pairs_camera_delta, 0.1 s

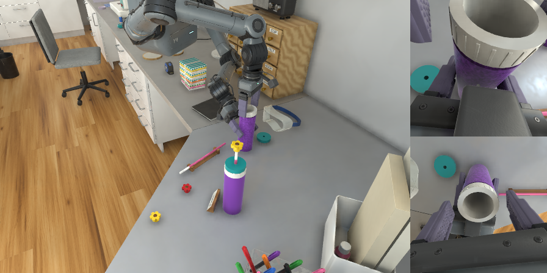R 161 -106 1040, 0 79 61, -57 50 -65, 84. L 166 -23 1098, 51 81 -30, -82 35 -45, 65. Base. Camera 1567, -1 -80 -61

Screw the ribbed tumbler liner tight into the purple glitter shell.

R: position x=+1 y=+0 z=+0 rotation rx=-0.2 ry=-20.3 rz=-15.5 | L: position x=+0 y=+0 z=+0 rotation rx=+0.0 ry=+0.0 rz=-0.1 grip=-10 | base forward=+0 left=+0 turn_left=+0.0
